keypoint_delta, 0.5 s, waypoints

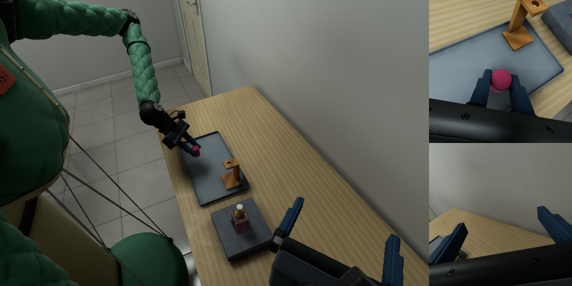R 142 332 151, 55 19 82, 84 -4 -55, 110. L -146 644 617, 64 72 -25, -36 0 -93, 28. Camera 739, -8 70 71, 99 11 0

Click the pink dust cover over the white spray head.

R501501499 L553439412503501517486501463
